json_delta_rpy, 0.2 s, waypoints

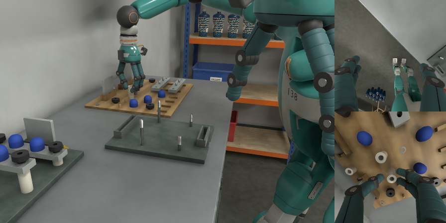R 451 -480 902, 0 0 -100, -46 89 0, 27, tips 0 -23 146, 12 21 147, -12 21 147. L 508 232 1076, 0 0 -100, 0 -100 0, 126, tips 0 75 145, 12 -74 147, -12 -74 147. Base. Camera 736 435 1180, -40 -84 -36, -91 42 2

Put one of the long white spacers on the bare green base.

{"right": {"position": {"x": 0.1, "y": 0.1, "z": 0.3}, "grip": 0.14, "thumb": {"thumb_x": 0.0, "thumb_y": 5.0, "thumb_z": 0.0}, "index": {"index_x": 0.0, "index_y": -5.5, "index_z": 0.0}, "middle": {"middle_x": 0.0, "middle_y": -5.5, "middle_z": 0.0}}, "left": {"position": {"x": 0.1, "y": 0.0, "z": -0.1}}, "base": {"forward": 0.1, "left": -0.1, "turn_left": 0.0}}
